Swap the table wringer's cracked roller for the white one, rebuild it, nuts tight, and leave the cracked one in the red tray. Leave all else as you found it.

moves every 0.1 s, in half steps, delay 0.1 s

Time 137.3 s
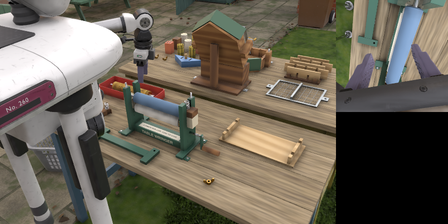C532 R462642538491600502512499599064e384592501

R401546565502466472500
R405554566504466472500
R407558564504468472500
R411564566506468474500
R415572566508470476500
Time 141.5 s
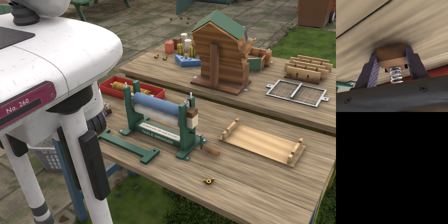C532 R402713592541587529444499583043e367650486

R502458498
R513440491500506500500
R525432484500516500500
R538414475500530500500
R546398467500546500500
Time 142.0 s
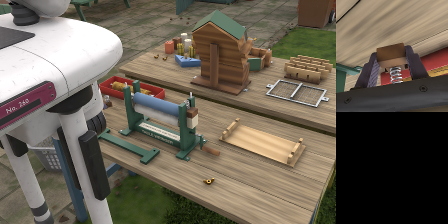C532 R406699589543587525450499587043e364645486

R551388465500558500500
R551388463500564500500
R551388463498568498500
R549388461498570498500
R555392458500568500500
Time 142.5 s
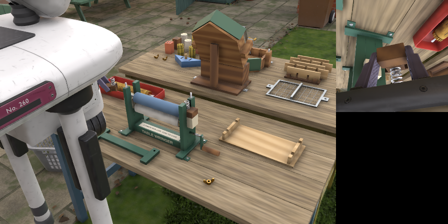C532 R420669579550587499504499600043e367631492

R561400454500566500500
R574418447498560500500
R582440444498550500500
R572468451500532500500
R553492464500516500500
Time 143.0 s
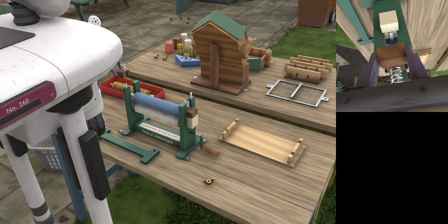C532 R439647565541587474555499584043e376619501

R529502482498506498500
R510502495
hold
hold
R500520500
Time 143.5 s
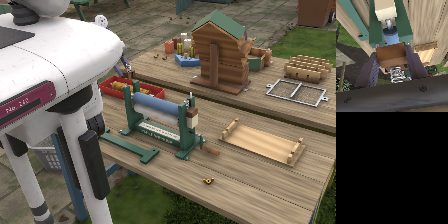C532 R444647562541587471559499581043e378619502

R502540500
R502542500
R500530500
R500524500
R500526500
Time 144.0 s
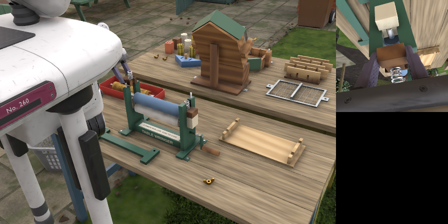C532 R444656562541587471559499581043e377623502

R500538500
R500548502
R498548502
R498540502
R500530500500500502500
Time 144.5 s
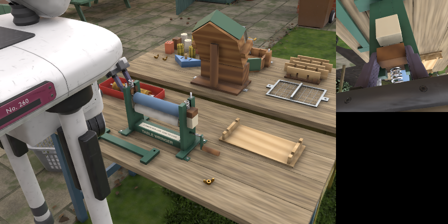C532 R444667562541587471559500581043e377629501

R500522500
hold
hold
R500500500
hold
R500500500500500500521
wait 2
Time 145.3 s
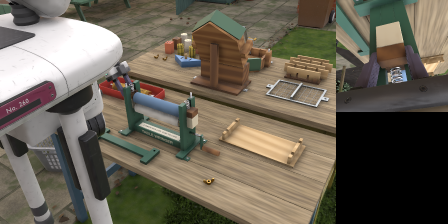C532 R444671562540587471559500581043e377631501

hold
hold
hold
R498498502
R491480507
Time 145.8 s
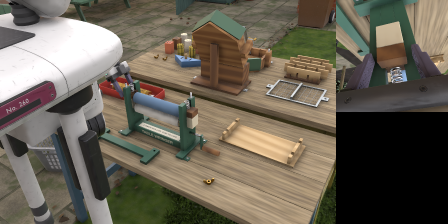C532 R444671562540587471559500581064e377631501

R481458511500500500492
R464448500504500502500
R449454482506500506500
R433470451509500513500
R423494424515500521500
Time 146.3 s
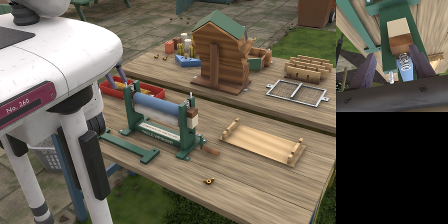C532 R435660561537589474559500581056e373626499

R434528409518500525500
R456560409518500527500
R482588419518500527500
R501600430518500527500
R522606443516500525500
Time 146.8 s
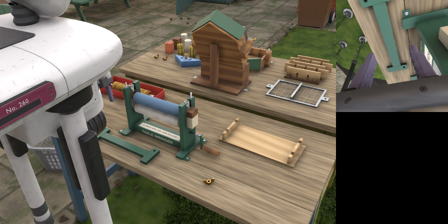C532 R422674538514599490558500581056e355626478

R533604458515500521500
R534586470511500515500
R527560482505500508500
R517530491
hold
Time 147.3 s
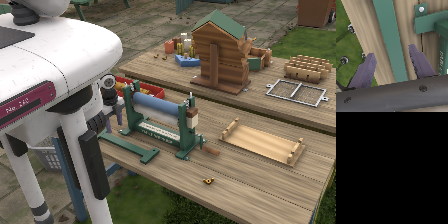C532 R429697530499600500558500581056e356632478

hold
hold
R511528491
R523556482500502500500
R527566480e512540507
R525562482e514540507
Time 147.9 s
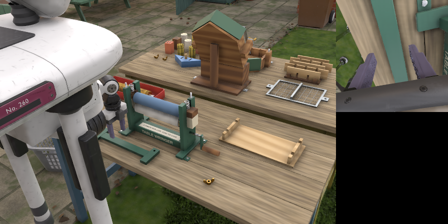C532 R432703528499600500559500581056e357635479

R519550485e512532505
R515534491
R508518495
hold
hold
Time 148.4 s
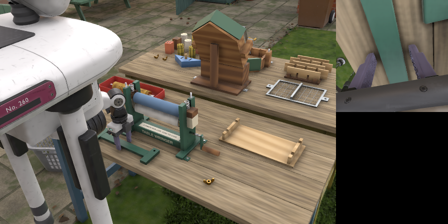C532 R437715524499600500559500581056e360642480

R500500500500500500460
R500500500500500500460
R500500500500500500460
R500500500500500500460
R500500500500500500464
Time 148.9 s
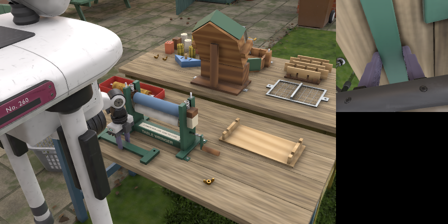C532 R437715524499600500559500581036e360643480

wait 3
R500478500
R500452498
R506418494
R515392493e499456512
R522376496
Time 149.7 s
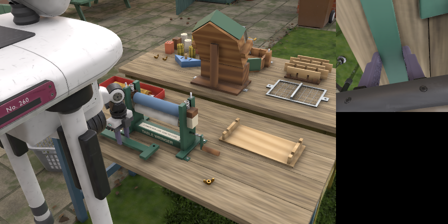C532 R437705524499600500559500581036e359638481

R530372500
R536372504
R541372509
R549376515
R557380520
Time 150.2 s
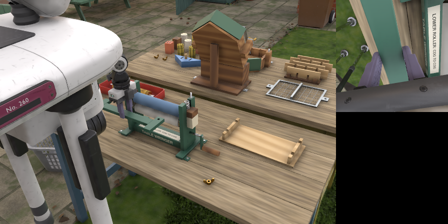C532 R446672524499600500559500581036e363621489

R566390527e563408546
R576404533e575412547
R589436542e586444554
R595474549e590476556
R577512541
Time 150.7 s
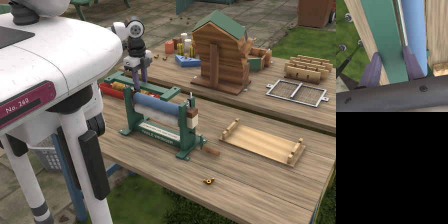C532 R465645531499600500559500581036e382602502

R550534528
R523528514
hold
hold
hold
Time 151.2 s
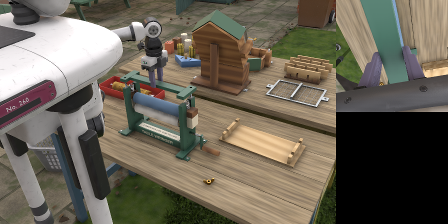C532 R478650538500600500559500581036e393603509

hold
hold
R500502498
R498506498
R498508500
R500508500
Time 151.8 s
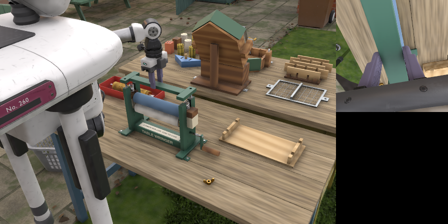C532 R478651538500600501559500581036e393604509

R500508498
R500508498
R500510500
R500508500
R500508500
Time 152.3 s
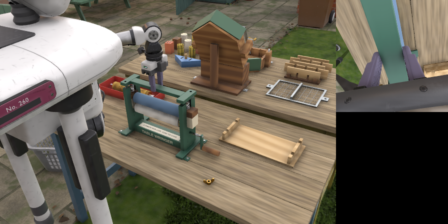C532 R478654538500600500559500581036e392605510

R500508500
R500508500
R500508500
hold
R498500500
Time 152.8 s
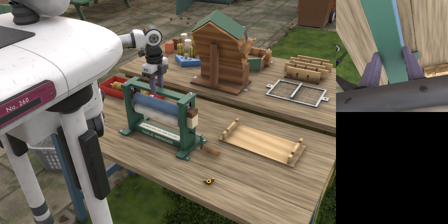C532 R478657538500600501559500581036e392607510

hold
hold
R500502500500500500520
hold
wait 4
R498490500500500500476
